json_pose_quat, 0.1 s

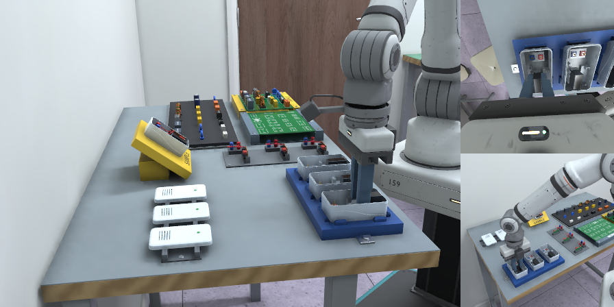R 527 85 874, 0 0 -100, -60 -80 1, 16. Camera 1133 454 1200, -62 -70 -34, -74 67 -3
{"arm": {"position": [0.527, 0.085, 0.874], "rotation": [0.002, 0.949, -0.314, -0.002], "gripper": 0.016}}

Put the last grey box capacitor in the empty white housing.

{"arm": {"position": [0.527, 0.084, 0.870], "rotation": [0.002, 0.949, -0.314, -0.001], "gripper": 0.010}}
